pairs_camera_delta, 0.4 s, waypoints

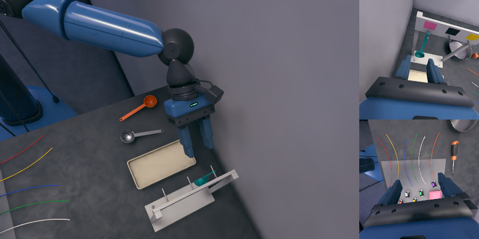R -409 147 351, 4 45 89, 58 72 -39, 94. L 43 62 559, 23 91 33, -87 35 -35, 42. Base. Camera 682, 15 -42 -89

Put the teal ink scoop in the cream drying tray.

R: position x=+0 y=+0 z=+0 | L: position x=+15 y=+52 z=-2 rotation rx=-2.3 ry=+3.3 rz=-0.6 grip=+1 | base forward=+0 left=+0 turn_left=+0.0
